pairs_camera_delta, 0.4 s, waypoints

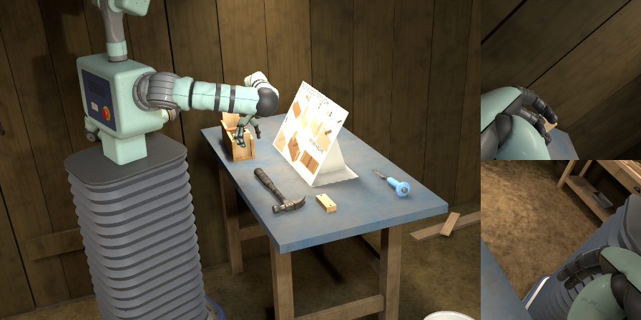R 39 -71 1997, 28 90 32, -78 41 -46, 61, tips 8 3 104, 18 77 105, 4 77 105. L -172 -234 2221, 98 -22 5, 12 30 -95, 34, tips 13 -7 92, 13 -71 93, 5 -36 62. Base. Camera 973, -8 -90 -42

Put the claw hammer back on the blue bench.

done
